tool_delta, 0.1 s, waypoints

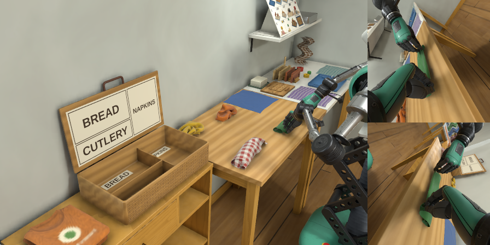R 665 883 1760, -33 90 30, -69 -2 -72, 0, tips 15 50 123, 20 61 126, 4 59 125, -13 52 122, -28 55 110. L 548 884 1596, -38 90 21, -48 0 -88, 0, tips 15 -39 125, 20 -51 126, 4 -47 125, -13 -47 122, -27 -49 109. Base. Camera 1712, 0 46 89, 100 0 0

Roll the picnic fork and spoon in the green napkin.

R500500500500500500500t501506497i500492497m501500499r500507501l500506500 L500500500500501500501t502487494i500506498m500497499r499493501l498494501 B500499500
